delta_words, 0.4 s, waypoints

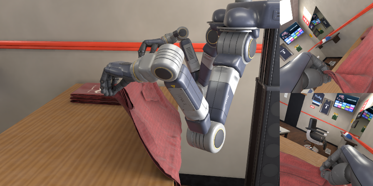R 14 227 1400, -47 85 -25, -88 -45 11, 0, tips 15 41 125, 23 51 126, 2 49 125, -12 47 122, -27 48 109. L -78 227 803, -40 84 37, 62 54 -57, 0, tips 15 -47 124, 23 -57 127, 4 -47 125, -12 -47 122, -27 -49 110. Base. Camera 1309, 0 28 96, 100 0 0

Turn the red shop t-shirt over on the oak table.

R right 0 tipaway 0t505537480i495477488m503489494r500500500l500500500 L right 0t506463479i496526488m501509495r500500500l500500500 B529500500
